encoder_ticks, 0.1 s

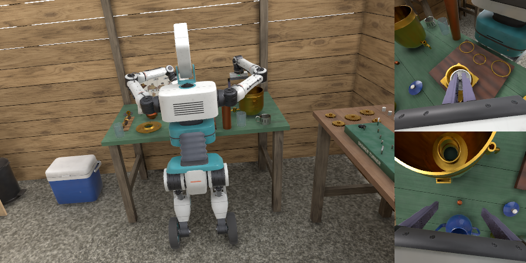R joints 103 49 -93 73 -84 99 -156, 540 -361 836, 0 0 -100, 0 100 0, 128. L joints 107 30 -101 87 144 -81 100, 394 20 879, -43 -48 -77, -75 66 1, 11. Torso joints 177. Base. Camera -1606 -91 1619, 89 3 -45, -1 -100 -10
3219,2610,985,2883,1094,3169,276,128,3268,2387,899,3034,3689,1132,3185,11,177,0,0,2048

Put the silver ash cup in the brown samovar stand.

3219,2611,986,2884,1095,3169,276,128,3242,2343,907,3018,3680,1139,3166,8,177,0,0,2048
